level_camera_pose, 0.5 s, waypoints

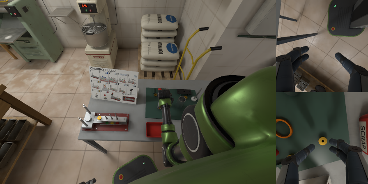R 188 847 475, -1 100 -5, -28 -5 -96, 37, tips 0 -28 145, 12 27 146, -12 27 147. L -242 838 -79, -11 96 25, 38 27 -88, 70, tips 0 44 145, 12 -43 147, -12 -43 147. Base. Head -28 54. Camera 1731, 0 81 58, 100 0 0
R547712369499600495472495404037t500500500i500500500m500500500 L440710230489596525538527412070t500500500i500500500m500500500 B500500500 E500500

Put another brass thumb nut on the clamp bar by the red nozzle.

R547721369499600495472495404037
